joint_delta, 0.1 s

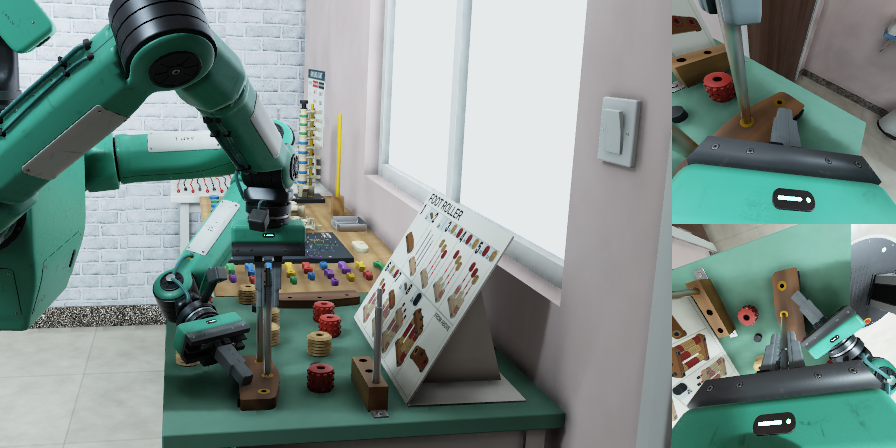R joints 131 22 -128 116 -61 58 160, 478 -82 146, 1 1 -100, -100 -5 -1, 11. L joints 97 9 -131 127 -11 -62 -62, 443 -116 32, 57 -72 -39, -79 -62 -1, 0. Torso joints 499. Camera 499 -1319 523, 6 98 -20, 100 -6 3

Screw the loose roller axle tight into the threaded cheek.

R500499501499501502498489 L500497497496510507499500
